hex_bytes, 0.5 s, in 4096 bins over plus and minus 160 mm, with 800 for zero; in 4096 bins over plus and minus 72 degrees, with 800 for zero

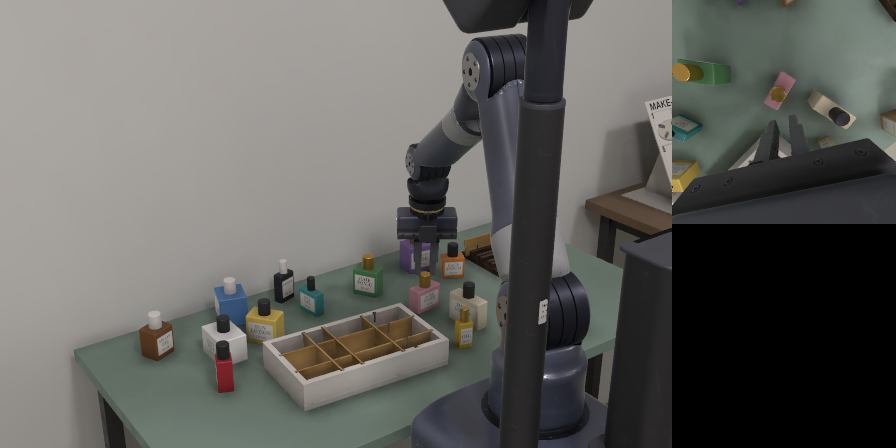R 158 791 1623, 0 100 6, 100 0 -3, 17. Base. Camera 899, -1 39 92, 100 2 0

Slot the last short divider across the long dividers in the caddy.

DE2B0F83F7BD853A74D8C800800800
